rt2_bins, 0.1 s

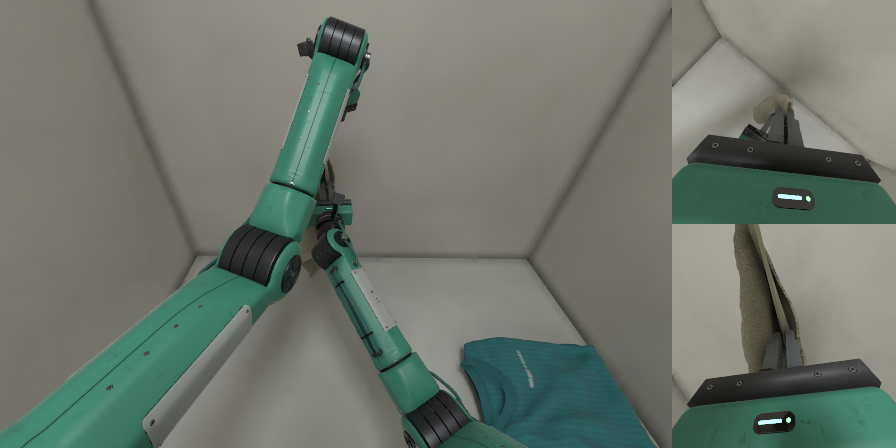R 810 24 1267, 98 8 16, 8 -100 -1, 7. L 798 31 1422, 49 19 -85, 48 -88 7, 3. Base. Head 0 38. Camera 144 0 1664, 79 0 -62, 0 -100 0

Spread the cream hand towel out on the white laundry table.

0 129 128 123 128 128 128 235 128 128 128 128 128 128 255 128 128 128 128 128
